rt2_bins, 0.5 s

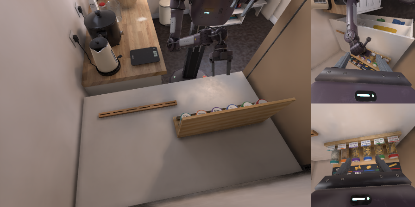R 575 8 193, 74 8 -66, -11 99 0, 75. L 332 68 412, 46 -45 -76, -9 83 -54, 80. Base. Camera 1157 -308 862, -49 -6 -87, -4 100 -4

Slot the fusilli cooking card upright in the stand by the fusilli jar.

1 128 128 128 128 128 128 81 128 128 128 128 128 128 70 128 128 128
